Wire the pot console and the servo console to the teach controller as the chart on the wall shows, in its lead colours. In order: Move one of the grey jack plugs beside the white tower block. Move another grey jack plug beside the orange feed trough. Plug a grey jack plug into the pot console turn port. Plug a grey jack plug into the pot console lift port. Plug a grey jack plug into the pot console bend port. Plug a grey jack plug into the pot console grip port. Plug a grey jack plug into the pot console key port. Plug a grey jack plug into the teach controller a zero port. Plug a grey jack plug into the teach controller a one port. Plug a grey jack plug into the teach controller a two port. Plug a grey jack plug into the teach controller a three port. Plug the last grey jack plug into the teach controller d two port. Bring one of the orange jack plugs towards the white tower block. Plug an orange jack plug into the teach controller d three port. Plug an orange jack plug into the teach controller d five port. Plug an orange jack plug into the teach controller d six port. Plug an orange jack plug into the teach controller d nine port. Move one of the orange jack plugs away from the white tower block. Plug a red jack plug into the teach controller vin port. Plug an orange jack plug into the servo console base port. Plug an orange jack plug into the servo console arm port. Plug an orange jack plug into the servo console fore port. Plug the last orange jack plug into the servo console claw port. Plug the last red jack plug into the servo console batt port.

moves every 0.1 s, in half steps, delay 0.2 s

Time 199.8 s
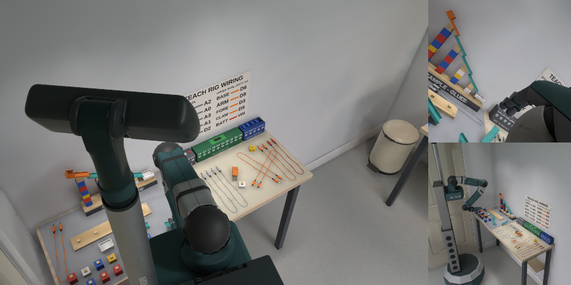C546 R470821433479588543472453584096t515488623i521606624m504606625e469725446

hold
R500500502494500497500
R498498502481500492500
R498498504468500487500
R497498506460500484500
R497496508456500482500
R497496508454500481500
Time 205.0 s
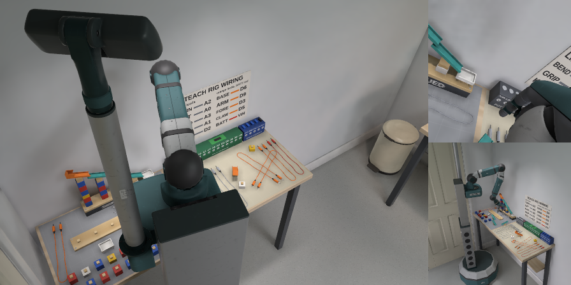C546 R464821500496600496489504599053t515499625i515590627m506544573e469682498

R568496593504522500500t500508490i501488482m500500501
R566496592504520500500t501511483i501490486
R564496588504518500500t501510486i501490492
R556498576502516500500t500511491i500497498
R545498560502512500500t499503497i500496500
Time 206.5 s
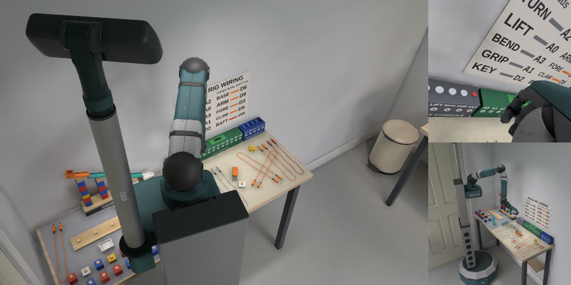C546 R487823532495600501514500599020t516522607i517572607m506544575e489683499

R500548500e500548502
R500542500e500542500
R500540500e500540500
R500538500e500538500
R500538500e500538500
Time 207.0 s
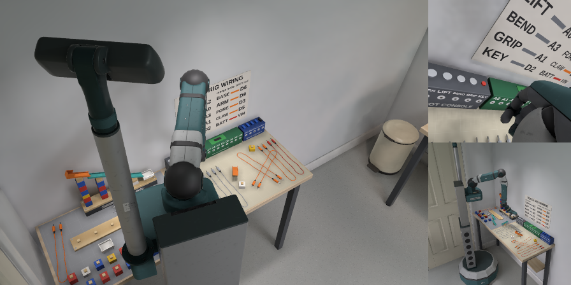C546 R487836532495600501514500599020t516523607i517572607m506544575e489695499

R500536500e500536498
R500540500e500540500
R500540500e500540500
R500540500e500540500
R500540500e500540500
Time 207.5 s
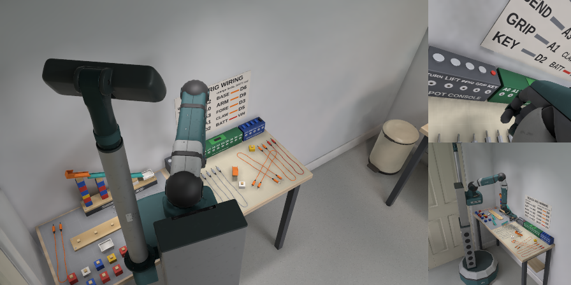C546 R487846532495600501514500599020t516523607i517572607m506544575e489706499

R500538500e500538500
R500532500e500532498
R500520500e500520496
hold
hold
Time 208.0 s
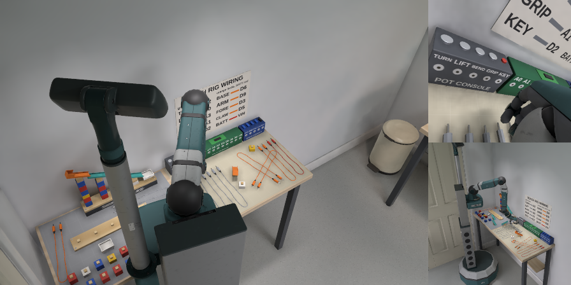C546 R487855532495600501514500599020t516523607i517572607m506544575e489714499

hold
hold
hold
R488518499500490496500
R478534498499482490500
R476542499499480490500
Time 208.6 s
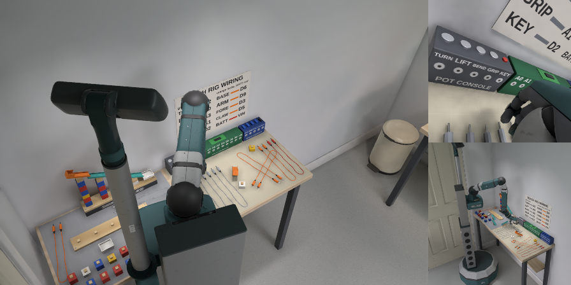C546 R487855532495600501514500599020t516523607i517572607m506544575e488716499

R482540500499486492500
R490534499
R496526498500502502500
R500514498501516510500
R504506498502526518500t501501499
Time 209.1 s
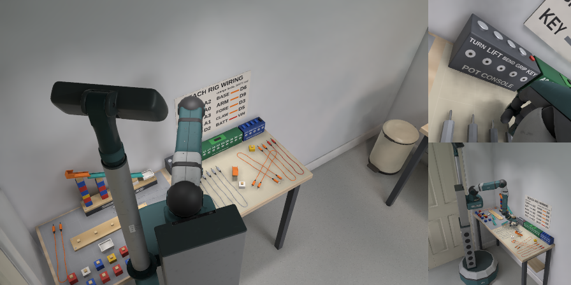C546 R483865532501600500501500600020t516523607i517572607m506544575e485725501

R505502493505534524500t501503499i500498500m500500499
R507500491505538528500i500497500
R505500493507534523500t500504499i500496499
R506500495506526519500t500508498i501492497m500500497
R504502496503516510500t501513496i502488495m500500497
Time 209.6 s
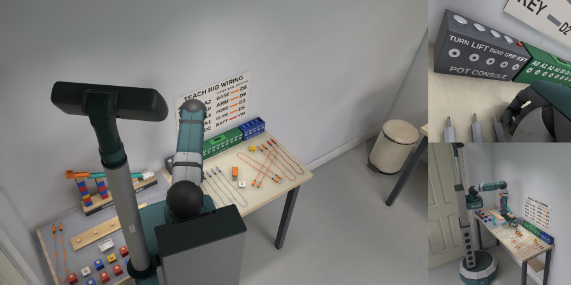C546 R483866531483598505528500596017t517525606i517570607m506544574e487727502

R502502498500506504500t501514495i502488495m500500497
Rt500498502i499500503m500500503
Ri499502503m500500503
R502506500t500501500i500495500m500500501
R502510500t501510495i502488494m500500497
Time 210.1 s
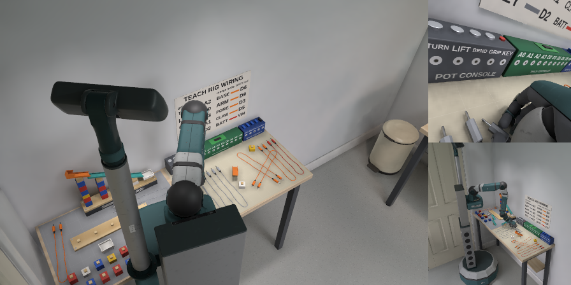C546 R483866530477597509537500593005t517532605i518562606m506543573e488728502

R500508500t500499501i499502502m500500501
Ri499506503
Rt500495503i499507503
Rt500496502i499505502m500500502
Ri499504502
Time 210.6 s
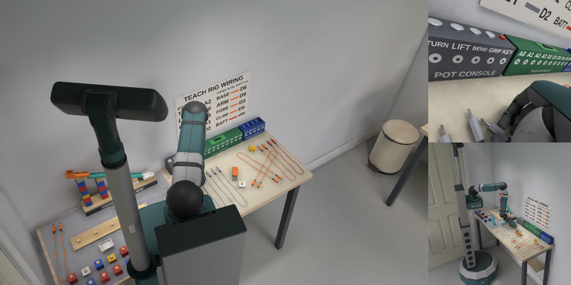C546 R483867530478597509537500593004t518533605i518561607m506543574e488729502

Ri499504502
Rt500496503m500501501
R498504500
Rt500503501i500496501m500500499
R500504498
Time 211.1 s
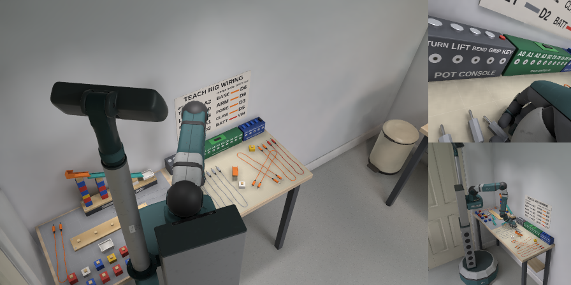C546 R483867530477597509537500593007t518531606i518563608m506544576e488728502

Rt500504500i501495500
R504506498t500503500i501494500
Rt499500500i500499500
Rt500504498i501494497m500500499
Rt501511494i502489493m500500497
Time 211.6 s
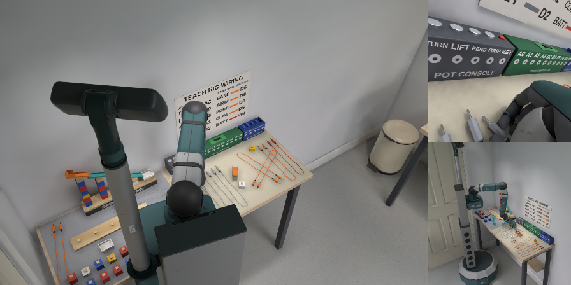C546 R484867530478597509537500593001t518534607i519558608m506543574e489728502

Rt501515491i503485490
Ri503486492m500500497
Rt502514493i503486492m500500497
R500502498m500500497
Rt502514493m500500497
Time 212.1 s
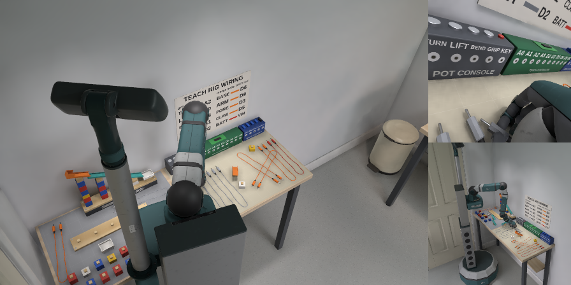C546 R484867530478597509537500593000t517537605i519556607m506544571e489729502

Ri503485491m500500497
R498500500
Rm500500497
hold
Rt502511495i502489494m500500497
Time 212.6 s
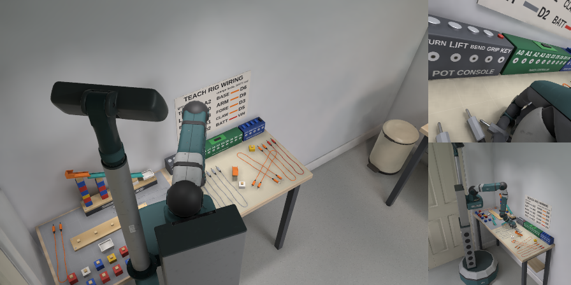C546 R484867530478597509537500593000t517537605i519556607m506544567e489729502

Rt502510495m500500497
Rm500501498
Rt502508496i502491495m500501498
Rt501506497i501493496
R500498500
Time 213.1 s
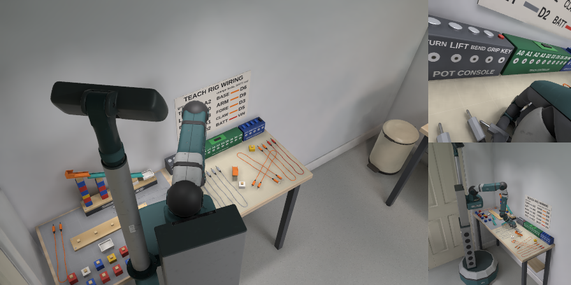C546 R484867530478597509537500593000t517536605i519556607m506544563e489728502

R500496500
R506478497500502500500
R513452495500504500500
R541448488500512500500
R578464476500522500500
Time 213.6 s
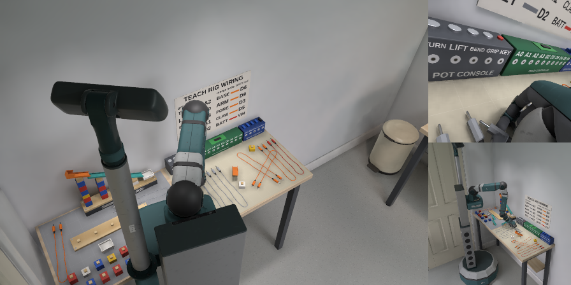C546 R485862529478597509538500592000t517535605i519556608m506545562e490723501

R603482469500528500500t502509496i502491495m500500501
R615494466500530500500t502511495i502490494
R619500463500532500500t502512494i502488493
R619500461500532500500t502513493i502487492
R621502461500532500500t502515492i502486491
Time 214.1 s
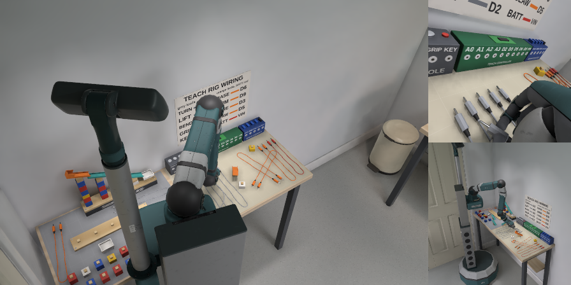C546 R510857522480597515559500580000t517536605i519556608m506545563e509719496

R621504463500532498500t503515492i500486491
R617512463500530498500
R611524464498528498500
R585538471498522500500
R552548482500512500500
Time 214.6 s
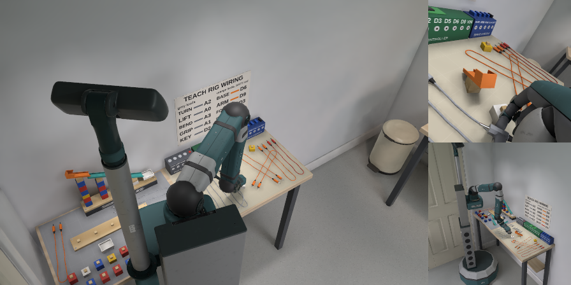C546 R536858514484597519578500563000t516536605i519555607m506545563e529721486

R523542490500504498500
hold
R504504496t504513493i502487492
Rt503512495i502489494m500500499
Rt502507497i501492496
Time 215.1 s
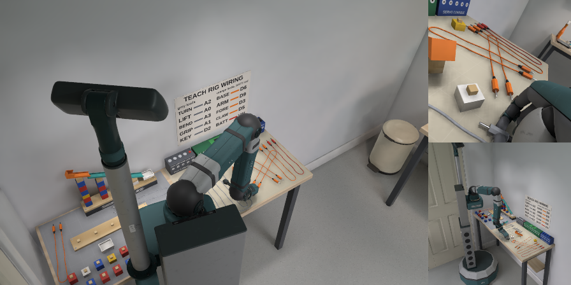C546 R546867510486597520582500557000t516536605i519555607m506545563e534728484

Ri500493496
hold
Rt502506498i500494497m500500501
Rt501500499i499500498m500499506
Rt501495501i498507500m500499507
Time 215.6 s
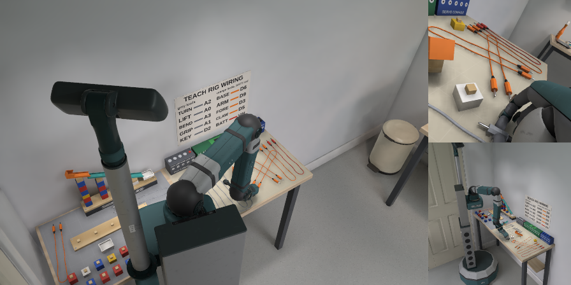C546 R546867510486597520582500557000t517536606i520556608m506545562e535728484

Rt501494502i499509500m500498509
Rt501493502i499509500m500500507
Rt500493502m500500505
Rt500494501i499502500
Ri500499500
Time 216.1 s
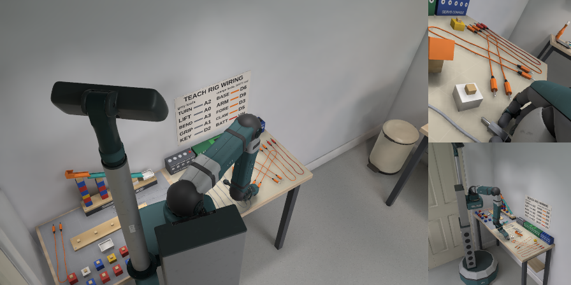C546 R546867510486597520582500557011t518529607i518566607m506543573e535728484

R498484500t500497500
R494456501i500499500
R475436509500494500500t499500500
R445428516498484498500i499502500
R416440525496474496500i500502500
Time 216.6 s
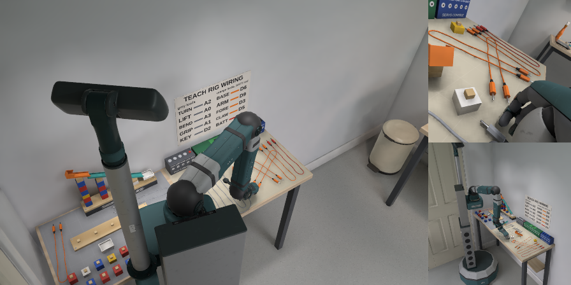C546 R544859511486597520581500558014t518525607i517566608m506543574e532721484

R397462531496466496500i500502500
R387482534496462496500
R383494535495460494500t500499499i500501500
R381500537495458494500t500498499i500502500
R379502537497458494500t500499500i500501500
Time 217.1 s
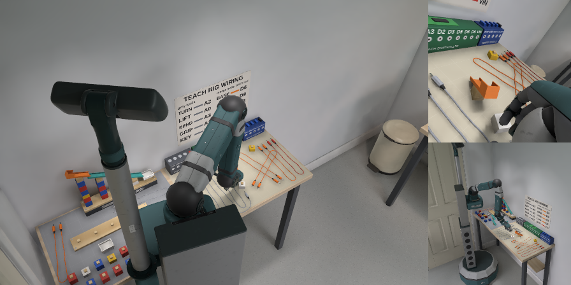C546 R522850517485598512563500577015t517526607i517568608m506543574e514711491

R377506537498458496500t500498500i500502500
R379512535498460496500
R393518532498466496500t500498500
R410522526500472498500
R439518517500482498500
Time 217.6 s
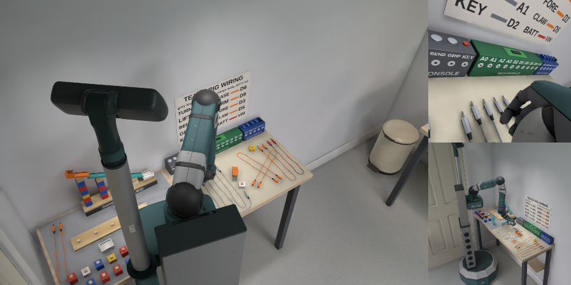C546 R493852526487599504531500595018t517524606i517570608m506543574e492712497

R471510507500492500500
hold
R496500500
hold
hold
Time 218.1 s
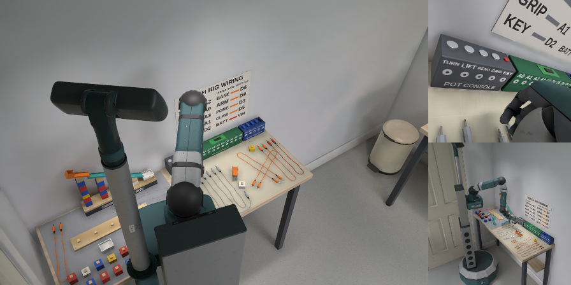C546 R483855528488599502521500598019t517523606i517570608m506543574e487714499

R484524502500496500500
R470548505500492500500
R470558505500492500500
R478552504
R490534501
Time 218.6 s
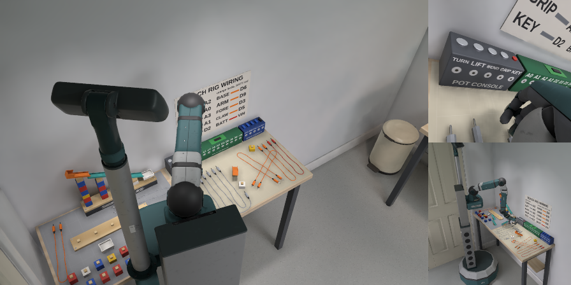C546 R478863529488599501517501599019t517523606i517570608m506543574e483722501

R496516500t500505500i500495500
hold
R500504500i500495500
R504504502i500495500
R506504499
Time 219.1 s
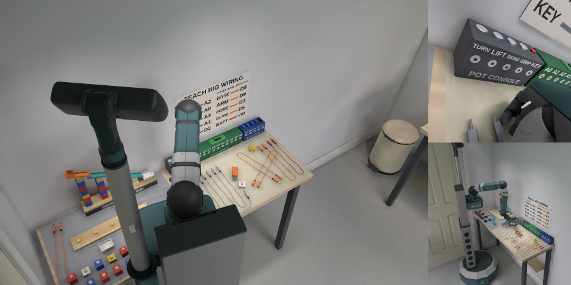C546 R477867529488599502516500599014t517526606i517566607m506543574e482727502

R506504499t500502500i500496500
Rt500503500i501496500
Rt500503501i501496501
Rt499504501i500496501
Rt499504501i500496501
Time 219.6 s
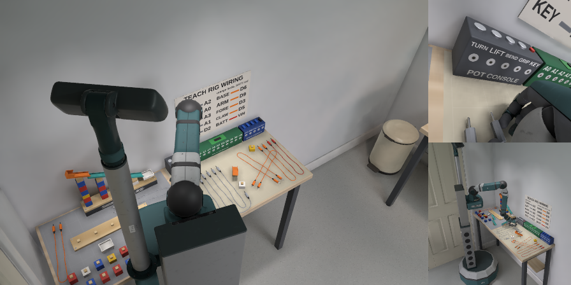C546 R478867529488599502516500599008t518529606i518561607m506543574e483727502

R500504500t499504500i500495500
Rt500502499i500497499
R500502500t501508496i501493495m500500497
Rt502513493i503488492
Rt502514493i503487492m500500497
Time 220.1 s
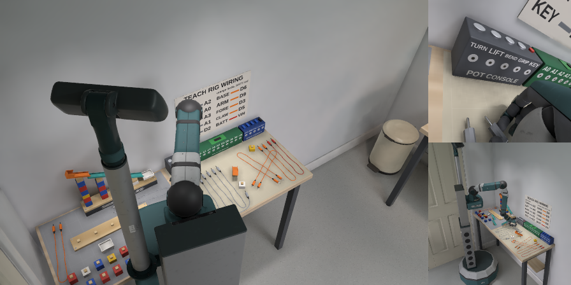C546 R478867530488599502516500599003t517532606i519557608m506543574e483727502

R500498500t502515493i503486493m500500497
Rt502510496i502490495m500500497
Rt501506498i501494497m500500497
Rt502505498i501494497m500500497
Rm500500497
